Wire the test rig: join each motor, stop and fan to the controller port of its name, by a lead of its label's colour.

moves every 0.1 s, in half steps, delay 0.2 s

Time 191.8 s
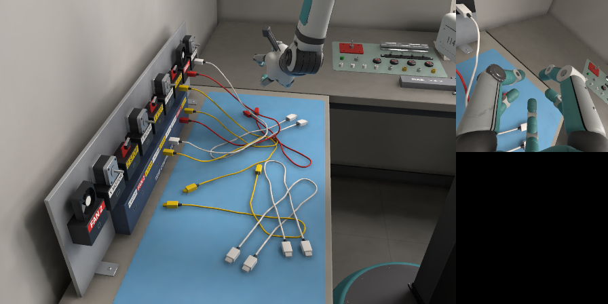C536 R532633537484549585591540494049t500468647i531490647m519526647r481526647l469490647e567504476

R544540467478570497500
R542544469476568501500
R539552472475562503500
R535558476475556503500
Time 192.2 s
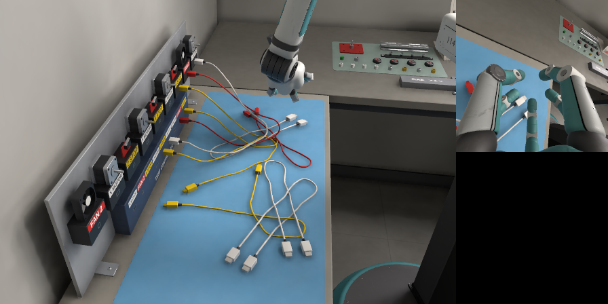C536 R543641530526559576578534448049t500468647i531490647m519526647r481526647l469490647e563509472

R524556483479542504500
R515548490488526503500
R509528495494512501500
R502510498
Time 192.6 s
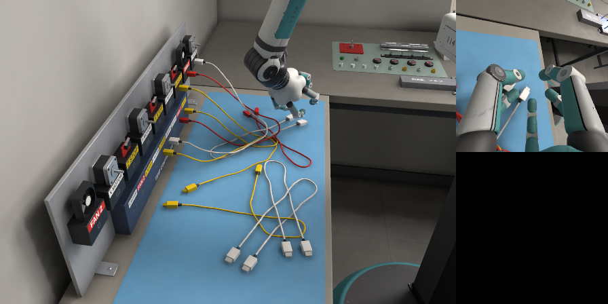C536 R551653524550571550550523417049t500468647i531490647m519526647r481526647l469490647e562517478

hold
R502498500500500500500
hold
R506506499500504500500
R508516497500510500500
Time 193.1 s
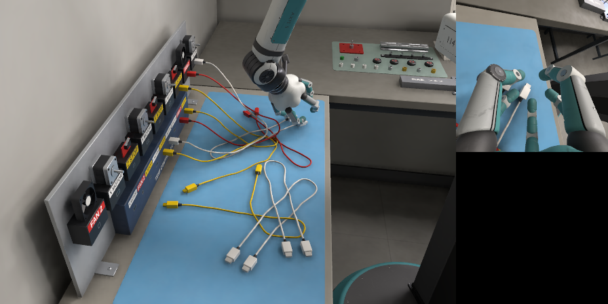C536 R552657523553572545545521413049t500468647i531490647m519526647r481526647l469490647e561520480

R508522497
R506524499
R502520500
R502518500t500501500i499500500m499499500r501498500l501500500
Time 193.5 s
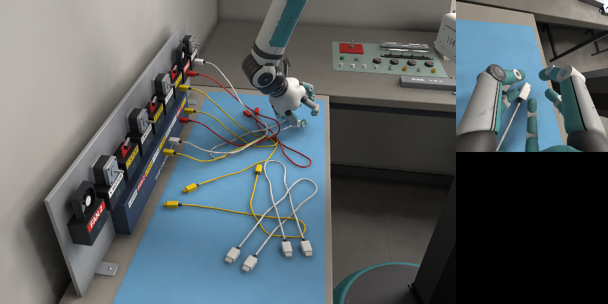C536 R553660522555572543541521411049t500468647i531490647m519526647r481526647l469490647e560523481

R500512498t500505500i496502500m497496500r503495500l505502500
R500508498t500508500i492503500m495493500r505493500l507503500
R500506498t500510500i490503500m494491500r505491500l509504500
R500506498t500511500i489503500m493491500r505490500l509504501
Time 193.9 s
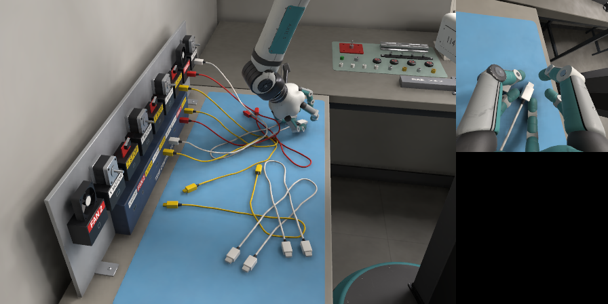C536 R553664522555572543541521411045t500469647i530490647m518525647r484525647l472489646e560526481

R500504498t500511500i489503500m493491500r498500500l498501500
R500504498t500502498i495502497m496495497r502493496l504504497
R500504498t500506494i487504490m492489490r508484489l514508490
R498504496t500513489i480507483m487483482r513476482l523512484
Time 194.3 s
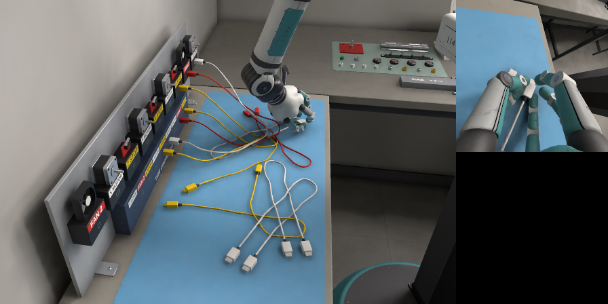C536 R552665522555572543541521411023t500482647i518494647m511515647r490519648l480490647e559528481

R500502498t500514489i480507484m488483483r513475481l524513482
Rt500510493i486505489m490487488r510478484l521515484
Ri488504491r508479485l519516485
hold
